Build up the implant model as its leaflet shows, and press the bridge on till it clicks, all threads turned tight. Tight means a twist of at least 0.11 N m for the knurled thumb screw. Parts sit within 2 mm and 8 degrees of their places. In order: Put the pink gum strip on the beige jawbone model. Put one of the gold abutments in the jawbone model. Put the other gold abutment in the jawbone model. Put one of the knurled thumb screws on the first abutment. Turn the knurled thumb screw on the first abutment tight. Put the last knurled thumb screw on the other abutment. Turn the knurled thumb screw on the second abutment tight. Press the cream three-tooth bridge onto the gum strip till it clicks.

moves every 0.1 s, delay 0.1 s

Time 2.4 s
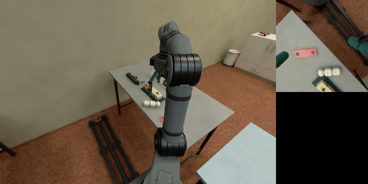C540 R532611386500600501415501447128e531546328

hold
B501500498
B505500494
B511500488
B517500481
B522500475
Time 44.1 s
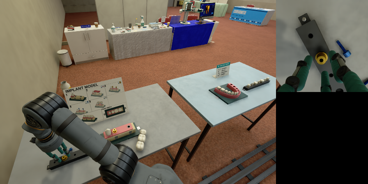C540 R391687331500600500436500577040e431573314

R500509500
hold
hold
R500500500501500500470
R500500500
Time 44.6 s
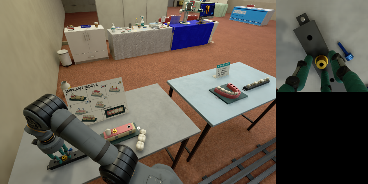C540 R391691331500600500436500577040e429575315

hold
hold
hold
hold
hold
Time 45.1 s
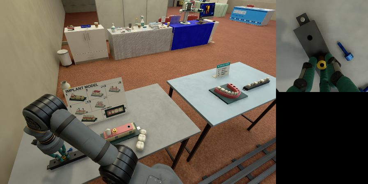C540 R391690331500600500436500577021e429575314

hold
hold
hold
R503484502
R508469505
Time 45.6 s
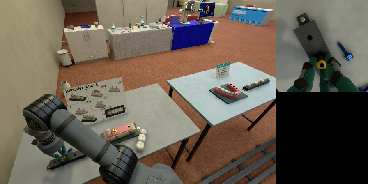C540 R392690331500600500436500577021e430575314

R523467512
R536473518499500500500
R542480523
R546485524
R547488524
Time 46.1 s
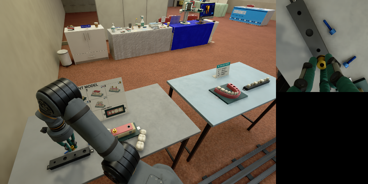C540 R410674341499600500436499577021e448560319

R547489524
R546490524
R547490525
R546490525
R546490525
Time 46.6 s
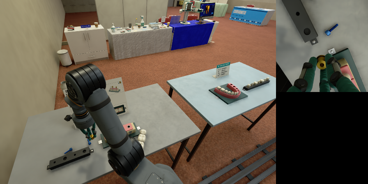C540 R434669353499600500436499577021e463554324

R546490524
R547490524
R546490524
R546491524
R546493525
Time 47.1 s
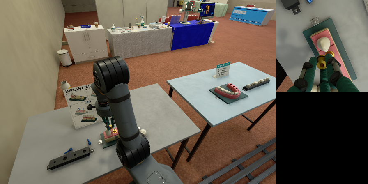C540 R459663367499600500436499577021e480550329

R546497525
R545505525
R542514523
R529522515
R514526507
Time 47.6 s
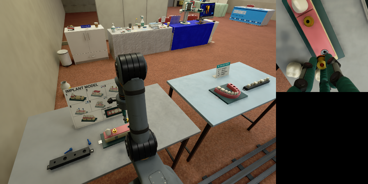C540 R484668380500600499436500577021e495551341

R504518502
hold
hold
hold
R496510500
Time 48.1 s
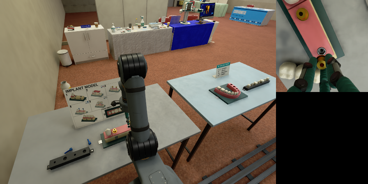C540 R486672381500600500436500577021e495553345

R493520500
R495519500
R499513500
R501506499
R500502500
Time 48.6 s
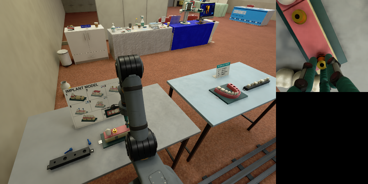C540 R484680381500600500436500577020e492557350

hold
hold
R500501500500504500500
R500501501500511500500
R500502500500516500500
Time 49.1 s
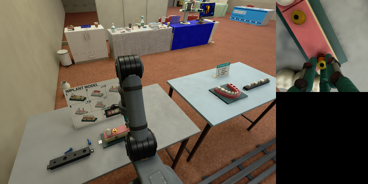C540 R484680381500600500440500580020e492557350

R500502500500518500500
R500502500499519500500
R500501500499519500500
R500502500500515500500
R500502499500511500500
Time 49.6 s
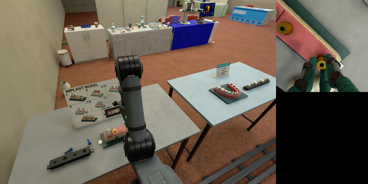C540 R484680381500600500470500595020e491557350

R500502499500508500500
R500502500499506499500
R500502500499506499500
R500500501500506500500
R500500501501509500500
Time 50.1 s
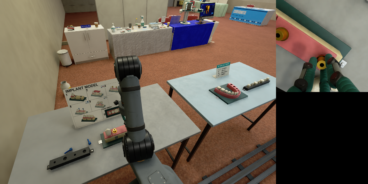C540 R484681381500600499484501599020e491557350

R500501501501514500500
R500502501500517500500
R500500500500494500500
hold
hold
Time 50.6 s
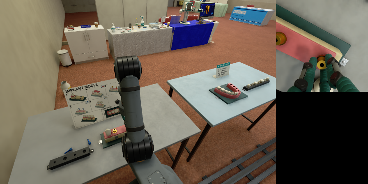C540 R484680381500600500489500599020e490557350

R500500500
hold
R500501500499498500500
R500502500500494500500
R500504500500494500500
R500505500500497500500
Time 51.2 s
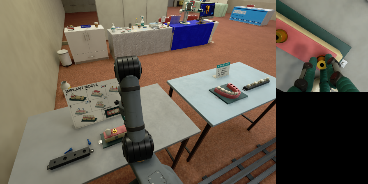C540 R484681381500600500485500599020e490558350

R500504500
hold
hold
R500501500500500500510
hold
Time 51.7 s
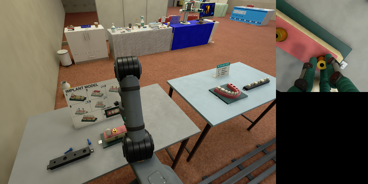C540 R484682381500600500482500598020e490558351

hold
hold
R499491500500499500500
R498475500500498500500
R489465497500490500500
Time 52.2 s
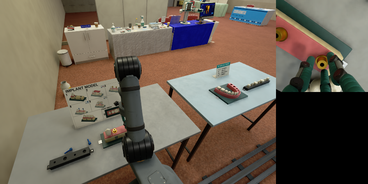C540 R484681381500600500482500598030e490558350

R475464492499477500500
R461473489499465501500
R453487486499456501500
R449498485499452501500
R447505484499451502500
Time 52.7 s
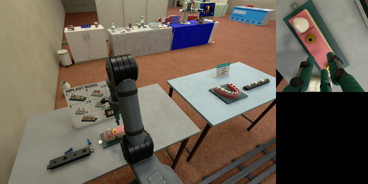C540 R469666376500600500437500578030e486552338

R449510484500453502500
R449513485500453503500
R450515485500453503500
R450516485500453503500
R450516485500454503500
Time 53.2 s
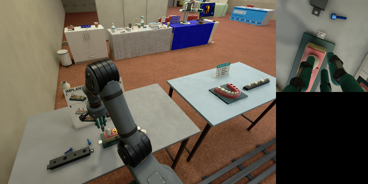C540 R440671368499600498400499497030e469557337

R450517485501454503500
R450517485501454504500
R450517485501454504500
R450517486501453504500
R450517486501454504500
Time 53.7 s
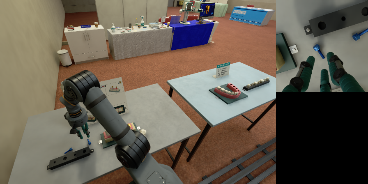C540 R413680359497600497440496420030e451568336

R454515487501458503500
R461513489501464503500
R473509492501476503500
R488504497501490502500
hold
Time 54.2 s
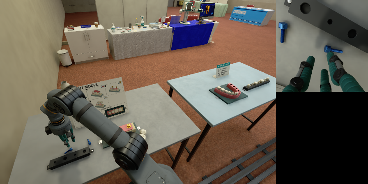C540 R391688352496600496507496400030e437581333

R500499501500500501500
hold
hold
R508511493
R515522486
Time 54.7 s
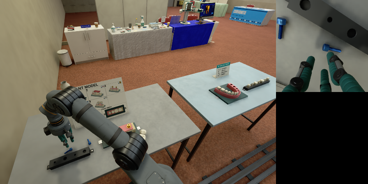C540 R390688352495600496510497401030e437581333

R511525489
R504522496
R500514500
hold
R500500500
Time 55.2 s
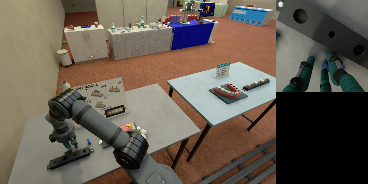C540 R394699348495600496509497400030e436584333

R500501500500500500483
R500500500
hold
hold
hold
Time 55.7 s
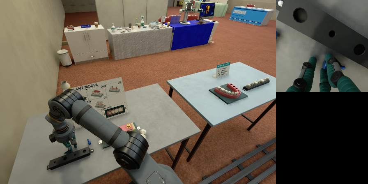C540 R394699348495600496509497400022e435584333

hold
R500500500500500501492
hold
R500500500500500500500
hold
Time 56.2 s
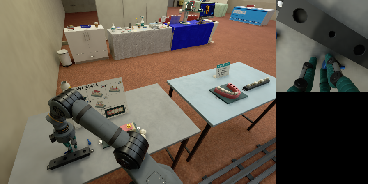C540 R394699348494600496509497400021e436584333

hold
hold
hold
R503485501499504501500
R506470502498510503500
R515464505495521506500
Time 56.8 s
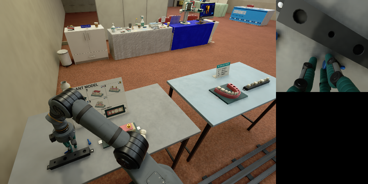C540 R394697348493600496507497400021e437582333

R523468508492531509500
R526474509488536510500
R526479509486537509500
R525483509484537509500
R526486509483536509500
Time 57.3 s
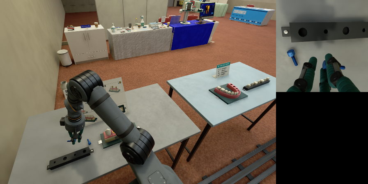C540 R406680352473596490454478414021e457566338

R527488509481535508500
R527488509478535508500
R526489509477534508500
R526490510476532507500
R525491509474530506500
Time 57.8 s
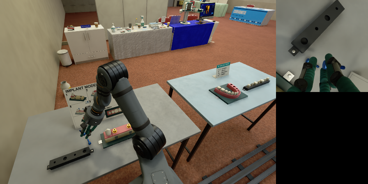C540 R420673357449584482420446474021e479561347

R525491509472530506500
R526491509471528505500
R527490509470526505500
R526490509468525505500
R526490509467523504500
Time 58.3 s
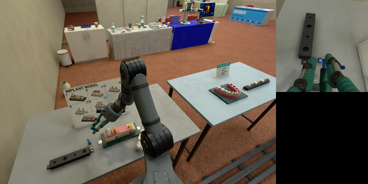C540 R436667363427564476435448556021e500566363

R526491509466521503500
R526491509465520503500
R526491509464518504500
R527493509463516504500
R528496509462514503500
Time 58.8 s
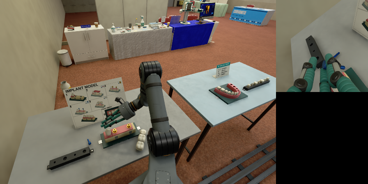C540 R450663367414543472465492593021e515574372

R526501509463512502500
R520510507471509502500
R512516504481505501500
R505512502490502500500
hold
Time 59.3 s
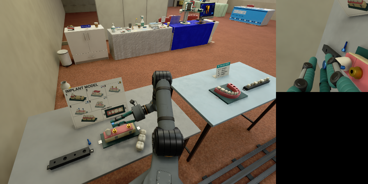C540 R462666371407521469483549585021e530594382

hold
hold
R500501500
R500503500500500499500
R500505499500500498500
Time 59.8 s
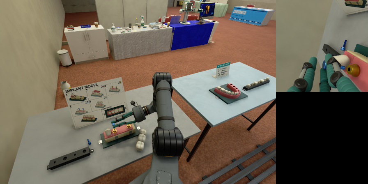C540 R462667371407521469483550585021e530594382

R500506499500501497500
R500506499
R500505499
R500505500
R500506500
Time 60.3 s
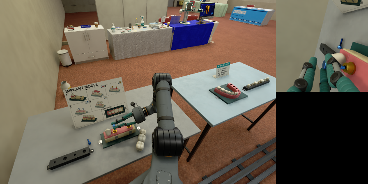C540 R462669371408524470485550585021e530594383

R500500500
hold
hold
hold
hold
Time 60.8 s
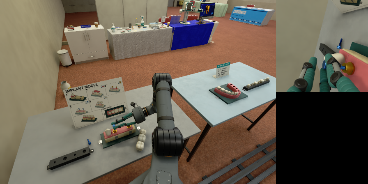C540 R462670371408524470486550585021e530594383

hold
R500499500
R500493500
R500488500
R500491500
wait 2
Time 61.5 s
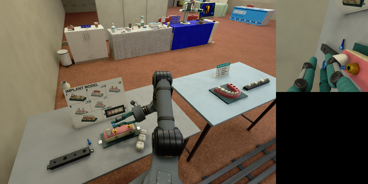C540 R462666371408524471486550586021e530591382

hold
hold
R500502500
R500504500
R500506500500500501500
